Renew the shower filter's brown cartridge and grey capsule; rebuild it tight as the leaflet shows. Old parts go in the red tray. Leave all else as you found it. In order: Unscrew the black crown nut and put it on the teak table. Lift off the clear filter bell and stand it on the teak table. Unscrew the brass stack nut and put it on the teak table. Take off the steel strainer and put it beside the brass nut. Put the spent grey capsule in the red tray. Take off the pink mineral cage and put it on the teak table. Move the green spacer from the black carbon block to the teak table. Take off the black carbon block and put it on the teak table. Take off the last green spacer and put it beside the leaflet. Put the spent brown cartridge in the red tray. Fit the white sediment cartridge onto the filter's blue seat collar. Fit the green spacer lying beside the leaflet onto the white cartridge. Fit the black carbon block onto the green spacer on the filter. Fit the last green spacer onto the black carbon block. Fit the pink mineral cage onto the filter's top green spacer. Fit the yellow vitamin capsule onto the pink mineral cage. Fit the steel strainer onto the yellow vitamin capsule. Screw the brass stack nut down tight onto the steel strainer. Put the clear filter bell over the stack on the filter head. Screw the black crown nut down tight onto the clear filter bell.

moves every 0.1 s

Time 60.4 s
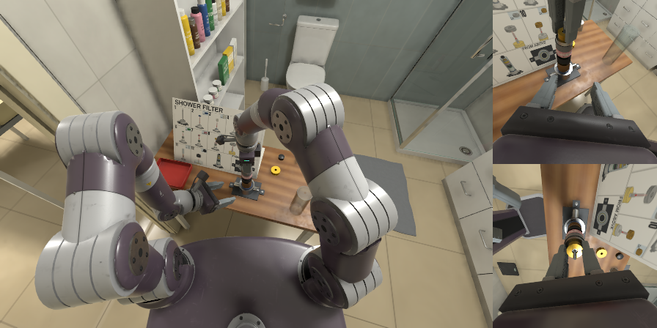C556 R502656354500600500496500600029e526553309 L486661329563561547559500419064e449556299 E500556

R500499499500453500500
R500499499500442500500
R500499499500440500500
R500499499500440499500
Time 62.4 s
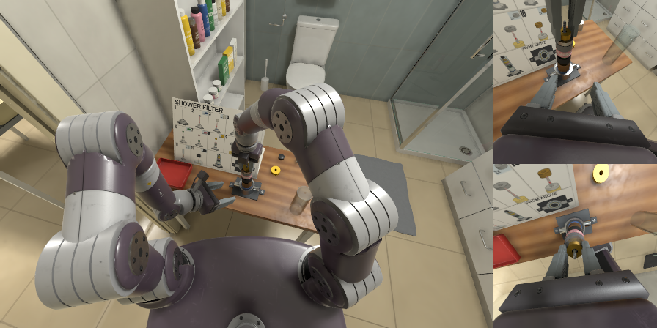C556 R502656354500600500597500477029e526553309 L486661330563561547559500419064e449556299 E500556

R501499499500444499500
R501499499500465500500
R501499499500487500500
hold
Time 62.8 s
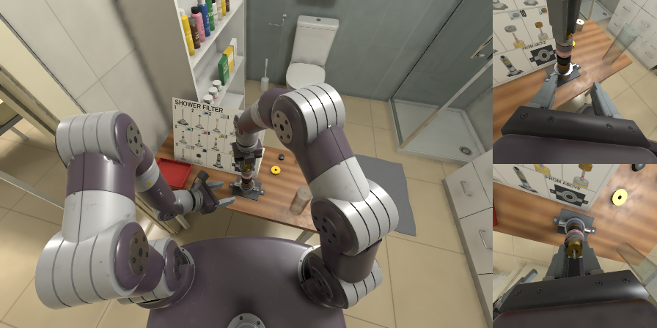C556 R502656354500600500598500520029e526553309 L486661330564561547559500419064e449556299 E500556

hold
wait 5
R502499499500500500512
hold
hold
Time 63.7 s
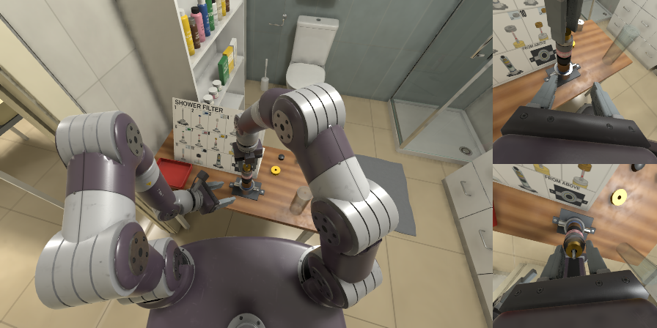C556 R503656354500600500598500520041e526552309 L486661330564561547559500419064e449556299 E500556

hold
R500499499500514500500
R500499499500537500500
R500499499501554500500
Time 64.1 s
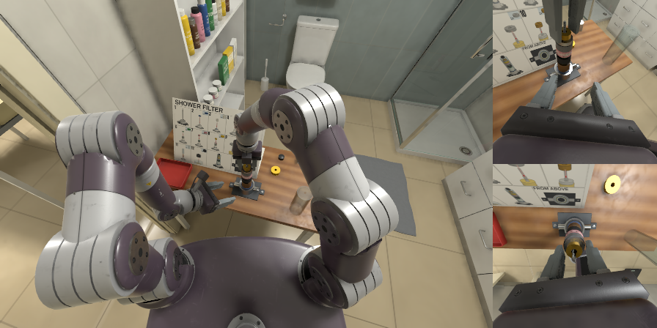C556 R503656354500600500599500484041e526553309 L486661330563561547559500419064e449556299 E500556

R500500499501559500500
R501500499500560500500
R501499499500560500500
R501499499500560500500
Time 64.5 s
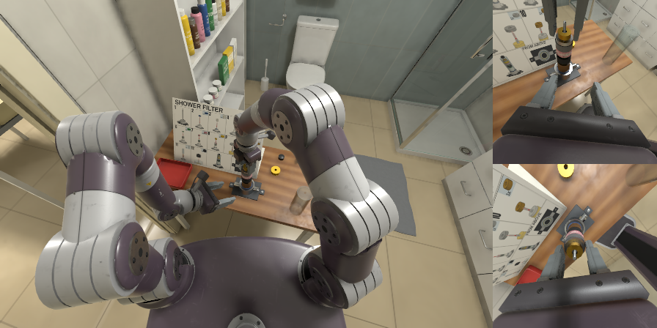C556 R503656354500600500549500413041e526553309 L486661330563561547559500419064e449556299 E500556

R500499498500560500500
R500499498500560500500
R500499499501560500500
R501499499501560501500
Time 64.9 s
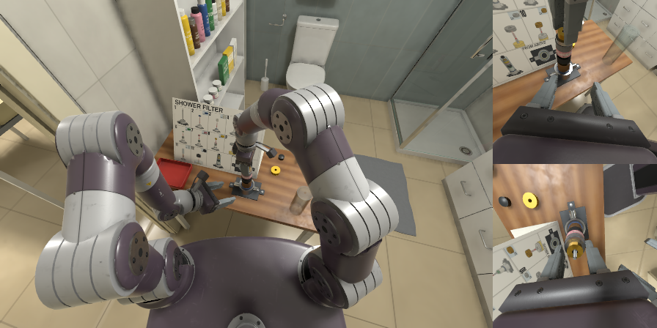C556 R502656354500600500463501407041e526553309 L486661330563561547559500419064e449556299 E500556

R501499499500560501500
R501499499500560501500
R500499499500560500500
R500499499500560500500
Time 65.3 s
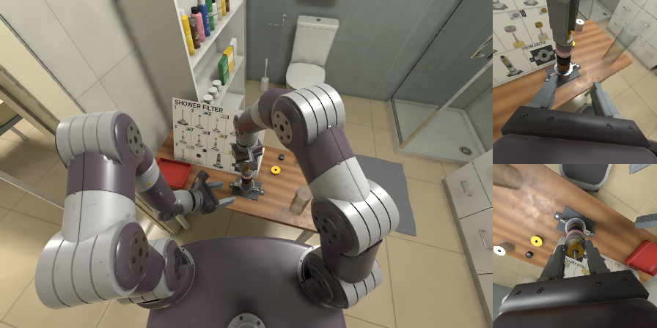C556 R502656354500600500404500472041e526553309 L486661330563561547559500419064e449556299 E500556

R500499499500560500500
R501500499501560501500
R501500499501560501500
R501499498500559500500
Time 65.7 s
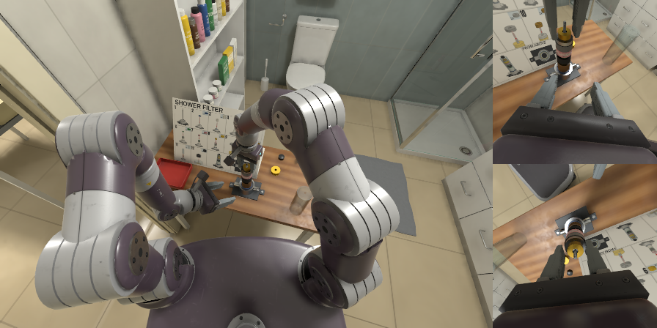C556 R503656354500600500412500548041e526553309 L486661330563561547559500419064e449556299 E500556

R500499498500560500500
R500499499501560501500
R501499499501560501500
R501499499500546500460
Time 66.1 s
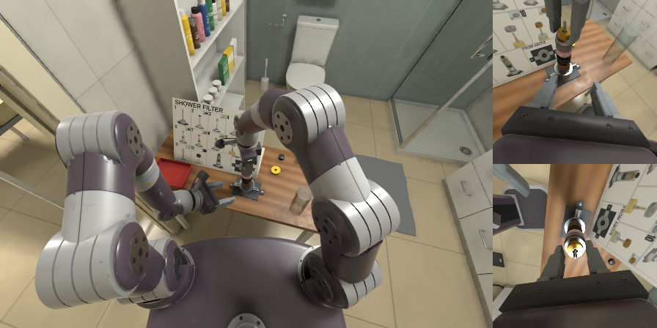C556 R503656354500600500491500600040e526553309 L486661330564561547559500419064e449556299 E500556

R500499499500523500500
hold
hold
R500499499500486500500
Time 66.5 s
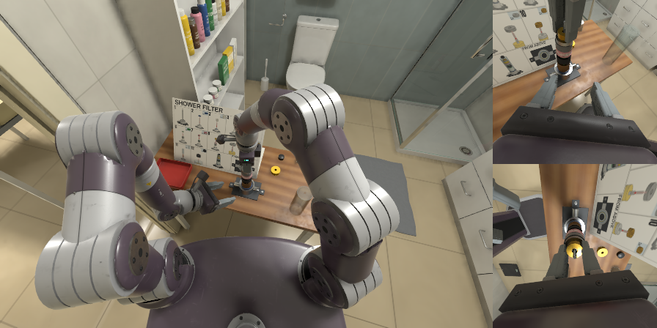C556 R502656354500600500500500600028e526553309 L486661329563561547559500419064e449556299 E500556

R500499499500462500500
R500499499500446500500
R500499498500441500500
R500499498500440500500
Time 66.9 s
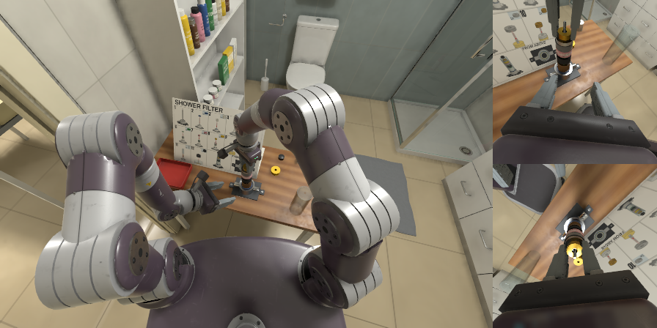C556 R502656354500600500429500571028e526553309 L486661329563561547559500419064e449556299 E500556

R500499498500440500500
R501499498500440499500
R501499497500440499500
R501499497500440499500
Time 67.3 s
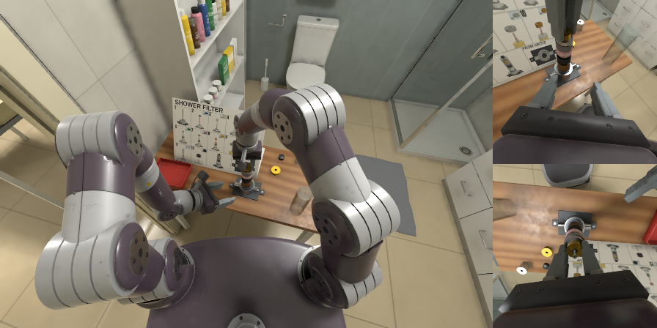C556 R502656354499600501400499500028e526553309 L486661329564561547559500419064e449556299 E500556

R502499497499440499500
R502499497499440499500
R502499497500440498500
R503499498500440498500
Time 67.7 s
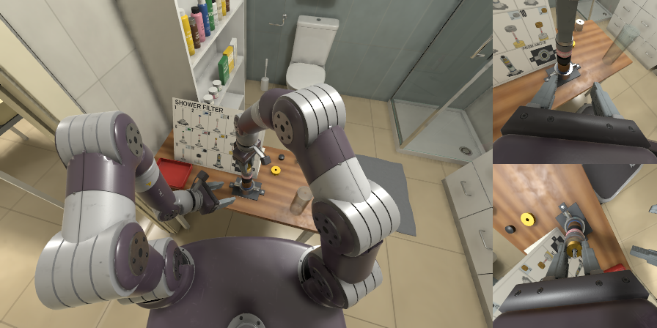C556 R502656354499600500447500415028e526553309 L486661329564561547559500419064e449556299 E500556

R503499498500440498500
R503499498500440499500
R503499498500440499500
R503499499500440499500
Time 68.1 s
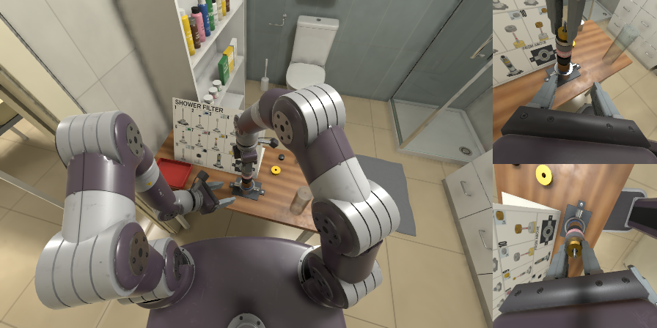C556 R502656354499600500533500406028e526553309 L486661329564561547559500419064e449556299 E500556

R503499499500440499500
R503499499501440499500
R503499500501440499500
R503499500500440499500
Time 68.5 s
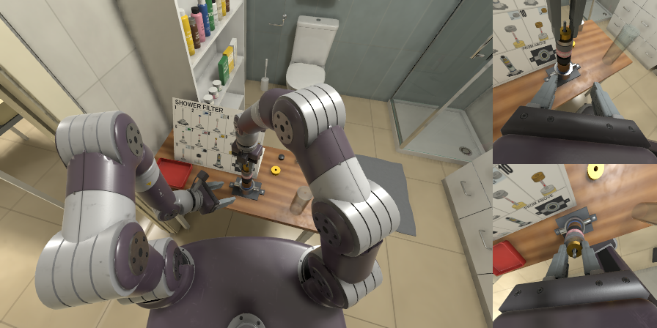C556 R502656354499600500594501467028e526553309 L486661330564561547559500419064e449556299 E500556

R502499500500441499500
R502499500501454499500
R502499500501477499500
hold
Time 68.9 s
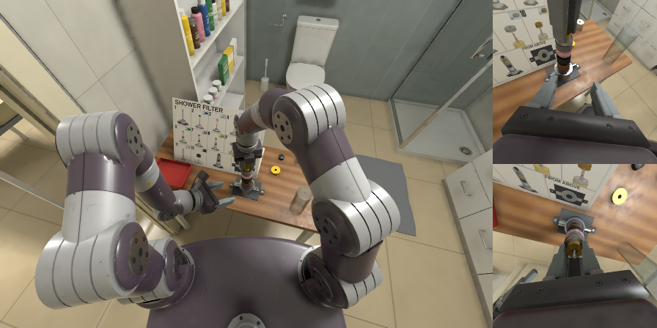C556 R502656354499600500598501519028e526553309 L486661330564561547559500419064e449556299 E500556

hold
R501499500500500499513
hold
hold
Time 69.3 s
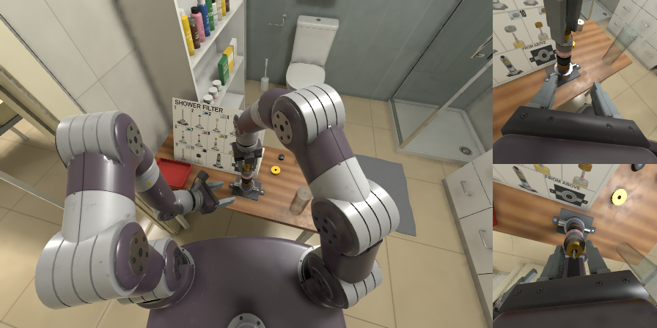C556 R502656354500600500598500520041e526553309 L486661330563561547559500419064e449556299 E500556

R501499499
R501499499501504500500
R501499499501525500500
R501499499500548500500
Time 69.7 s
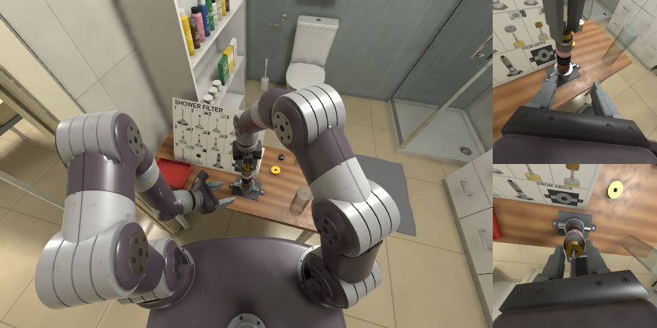C556 R503656354500600500600500494041e526553309 L486661330563561547559500420064e449556299 E500556

R500499499500558501500
R500499499501560501500e499497502 Le500500499
R501499499501560500500
R501499498500560500500
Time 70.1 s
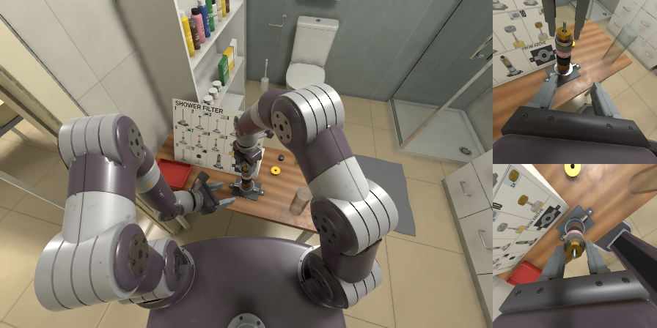C556 R503657354500600501558500419041e526553309 L486662330564561547559500419064e449557299 E500556

R500500499500560500500
R500499499500560500500
R501499499500560501500
R501499499500560501500
